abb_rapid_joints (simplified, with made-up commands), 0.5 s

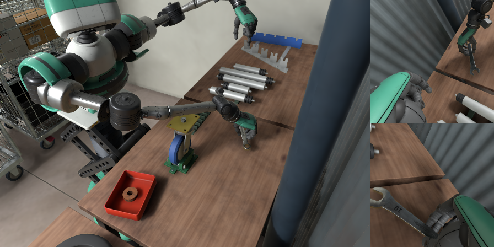R joints 88 -7 -95 44 -96 41 -163, 608 184 31, -8 13 -99, 77 63 2, 14, tips 15 31 124, 21 61 125, 4 59 125, -13 57 122, -28 57 109. L joints 95 87 -62 88 106 -83 -26, 468 472 287, -1 0 -100, -86 50 1, 48, tips 15 -4 123, 15 -90 124, 6 -44 74, -10 -40 66, -22 -39 59. Torso joints 234. Base. Camera 852 -610 772, -42 64 -64, 86 51 -6
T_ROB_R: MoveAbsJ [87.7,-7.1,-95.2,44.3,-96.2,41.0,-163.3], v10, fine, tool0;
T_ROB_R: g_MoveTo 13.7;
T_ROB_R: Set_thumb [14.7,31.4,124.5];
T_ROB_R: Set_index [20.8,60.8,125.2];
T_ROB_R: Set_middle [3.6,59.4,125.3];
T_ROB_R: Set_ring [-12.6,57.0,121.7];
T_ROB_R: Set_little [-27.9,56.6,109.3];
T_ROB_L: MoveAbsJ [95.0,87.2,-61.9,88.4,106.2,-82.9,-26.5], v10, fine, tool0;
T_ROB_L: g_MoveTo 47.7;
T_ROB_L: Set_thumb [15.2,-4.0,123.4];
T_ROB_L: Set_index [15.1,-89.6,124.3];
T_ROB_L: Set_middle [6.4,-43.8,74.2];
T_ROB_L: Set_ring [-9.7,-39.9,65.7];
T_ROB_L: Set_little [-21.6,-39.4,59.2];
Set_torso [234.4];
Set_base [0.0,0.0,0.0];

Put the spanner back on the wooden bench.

T_ROB_R: MoveAbsJ [86.0,-8.0,-95.4,42.1,-96.2,39.7,-164.7], v40, fine, tool0;
T_ROB_R: g_MoveTo 0.0;
T_ROB_R: Set_thumb [15.3,51.4,117.5];
T_ROB_R: Set_index [19.6,46.4,119.8];
T_ROB_R: Set_middle [3.8,55.8,123.9];
T_ROB_R: Set_ring [-12.3,54.6,120.9];
T_ROB_R: Set_little [-27.9,56.5,109.3];
T_ROB_L: g_MoveTo 47.2;
T_ROB_L: Set_thumb [15.2,-4.2,123.2];
T_ROB_L: Set_index [15.0,-89.4,124.5];
T_ROB_L: Set_middle [6.5,-43.9,73.6];
T_ROB_L: Set_ring [-9.8,-39.8,65.7];
T_ROB_L: Set_little [-21.6,-39.5,59.3];
Set_base [0.1,0.3,0.0];
